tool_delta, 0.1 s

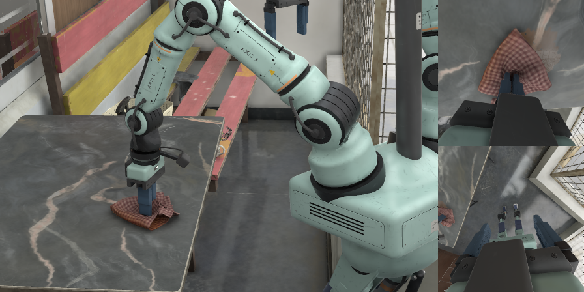R 156 463 1821, 0 100 0, 80 0 60, 94. L -192 780 1492, -4 100 2, 37 -1 93, 7. Camera 1565, -1 39 92, 100 3 0

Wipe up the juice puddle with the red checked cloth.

R500499500 L515472504500500500498
